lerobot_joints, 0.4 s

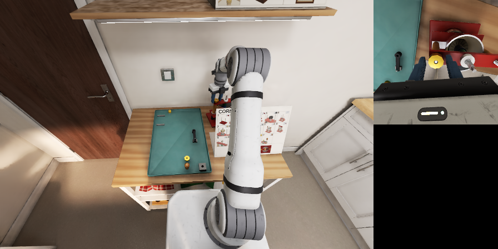R joints 6 43 79 0 58 -27, 692 -68 1058, 0 0 -100, 35 -94 0, 42. Torso joints 610. Base. Head -2 50. Camera 1 147 1638, 65 -2 -76, -4 -100 0
{"j1.pos": 6.2, "j2.pos": 43.2, "j3.pos": 78.7, "j4.pos": 0.0, "j5.pos": 58.1, "j6.pos": -26.8, "grip.pos": 38, "t1.pos": 610.1, "forward.pos": 0.0, "left.pos": 0.0, "turn_left.pos": 0.0, "pan.pos": -2.1, "tilt.pos": 49.7}

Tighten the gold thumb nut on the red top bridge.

{"j1.pos": 6.2, "j2.pos": 43.3, "j3.pos": 78.6, "j4.pos": -0.1, "j5.pos": 58.2, "j6.pos": -78.6, "grip.pos": 38, "t1.pos": 610.1, "forward.pos": 0.0, "left.pos": 0.0, "turn_left.pos": 0.0, "pan.pos": -2.2, "tilt.pos": 49.7}
